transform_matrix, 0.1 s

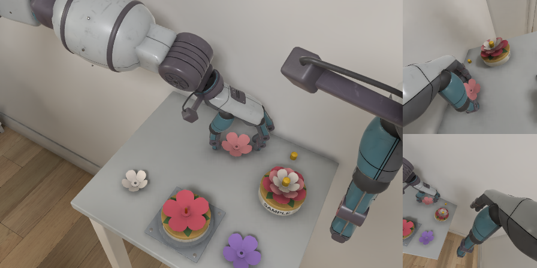R 592 -413 1142, 0 0 -100, 100 0 0, 119, tips 21 -14 152, 30 130 154, 6 130 155. L 769 -163 823, 1 -1 -100, -67 74 -1, 74, tips 22 -12 154, 30 -106 155, 6 -108 155. Camera 310 -382 1459, 52 36 -77, 61 -79 4
right matrix: 0.000 1.000 0.000 0.592 1.000 0.000 0.000 -0.413 0.000 0.000 -1.000 1.142; gripper: 0.119; thumb: 0.021 -0.014 0.152; index: 0.030 0.130 0.154; middle: 0.006 0.130 0.155
left matrix: -0.742 -0.670 0.005 0.769 -0.670 0.742 -0.007 -0.163 0.001 -0.009 -1.000 0.823; gripper: 0.074; thumb: 0.022 -0.012 0.154; index: 0.030 -0.106 0.155; middle: 0.006 -0.108 0.155

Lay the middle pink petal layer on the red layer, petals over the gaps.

right matrix: 0.000 1.000 0.000 0.592 1.000 0.000 0.000 -0.413 0.000 0.000 -1.000 1.141
left matrix: -0.743 -0.670 0.006 0.769 -0.670 0.743 -0.007 -0.163 0.001 -0.009 -1.000 0.824; gripper: 0.081; thumb: 0.021 -0.008 0.153; index: 0.030 -0.109 0.155
